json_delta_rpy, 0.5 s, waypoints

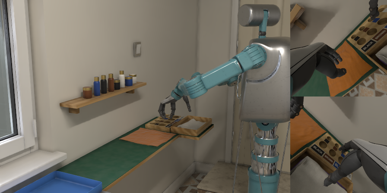R 531 -43 127, 0 0 -100, 100 1 0, 96, tips 16 -12 123, 21 106 124, 4 106 125. L 533 154 128, 0 1 -100, -100 4 0, 26, tips 15 -26 124, 21 -67 125, 4 -67 126. Base. Camera -303 1966 678, 47 -86 -21, -88 -48 -1

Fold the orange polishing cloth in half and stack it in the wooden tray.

{"right": {"position": {"x": 0.0, "y": -0.2, "z": -0.2}, "rotation": {"roll": -0.1, "pitch": 0.0, "yaw": 0.0}, "thumb": {"thumb_x": -0.1, "thumb_y": -0.2, "thumb_z": 0.4}, "index": {"index_x": -0.1, "index_y": -0.1, "index_z": 0.0}, "middle": {"middle_x": -0.1, "middle_y": -0.1, "middle_z": 0.2}}, "left": {"position": {"x": 0.1, "y": 0.2, "z": -0.2}, "rotation": {"roll": -0.1, "pitch": 0.0, "yaw": 0.0}, "thumb": {"thumb_x": 0.0, "thumb_y": 1.0, "thumb_z": 0.2}, "index": {"index_x": 0.0, "index_y": 0.1, "index_z": 0.0}, "middle": {"middle_x": 0.0, "middle_y": -0.1, "middle_z": 0.0}}, "base": {"forward": 54.4, "left": 121.5, "turn_left": 0.2}}
